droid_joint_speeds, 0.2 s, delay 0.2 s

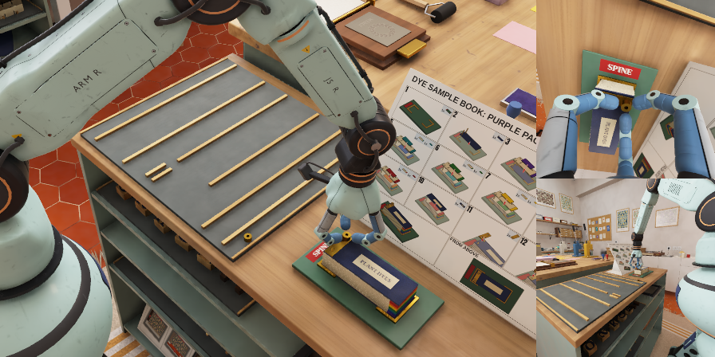R joints 30 43 98 5 34 -18, 442 -266 60, 0 0 -100, 96 -27 0, 22, tips 0 -19 133, 16 10 132, -16 9 132. Torso joints 303. Base. Camera -174 -638 880, 53 48 -70, 70 -72 3

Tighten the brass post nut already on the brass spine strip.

[0.00, 0.00, 0.00, 0.02, 0.00, -2.01, 0.85, 0.000, 0.000, 0.000, 0.000, 0.000, 0.000, 0.000, 0.000, 0.000, 0.000, 0.000, 0.000, 0.00]
